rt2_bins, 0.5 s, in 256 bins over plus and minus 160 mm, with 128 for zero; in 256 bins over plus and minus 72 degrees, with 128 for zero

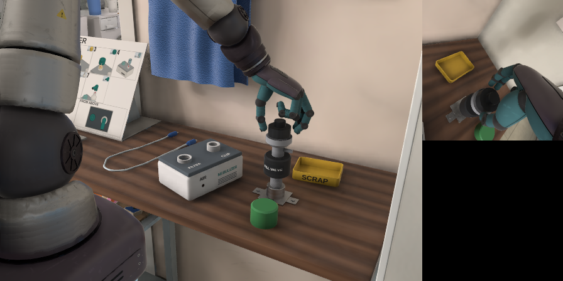R 556 -114 173, -1 1 -100, 49 -87 -1, 54, tips 15 12 124, 24 81 125, 6 81 125, -10 40 66, -22 39 59. Base. Camera -189 -396 489, 78 47 -41, 51 -86 -1

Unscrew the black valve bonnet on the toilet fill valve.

0 127 128 127 127 128 23 113 128 128 128 128 128 128 128 128 128 128 128 128 128 128 128 128 128 128
